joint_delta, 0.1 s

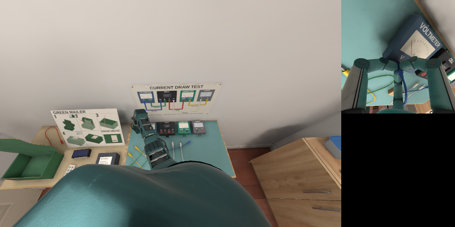R joints -58 32 56 23 -82 104, 333 403 45, 19 -21 -96, 64 -71 29, 7, tips 0 -11 135, 11 6 136, -10 6 136. Torso joints 762. Base. Head 31 54. Camera 92 40 847, 50 30 -81, 52 -85 0

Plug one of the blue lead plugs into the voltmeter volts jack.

R502503482498513494499t500517487i477487477m522487478 B500500500 E500500
